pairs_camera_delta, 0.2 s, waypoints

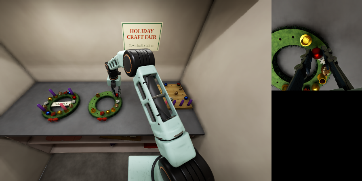R -162 33 859, -1 70 72, 100 5 -4, 30. Base. Camera 727, 0 -70 -72

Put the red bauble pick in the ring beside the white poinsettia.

position x=+1 y=+10 z=+10 rotation rx=+0.1 ry=+0.0 rz=+0.1 grip=-6 | base forward=+0 left=+0 turn_left=+0.0
